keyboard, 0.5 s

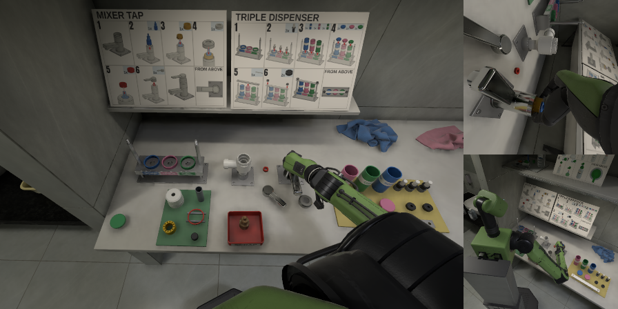R 238 671 483, 32 56 76, -92 0 39, 17, tips 15 24 124, 15 70 125, 6 43 68, -10 41 60. Base. Head -25 53. Camera 787, 0 80 60, 100 0 0

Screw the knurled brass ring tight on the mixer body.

> r2 w2 k17 e47 j21 x14 thumb -1 -6 2 index -1 5 3 middle 0 1 -4 ring 0 1 -3
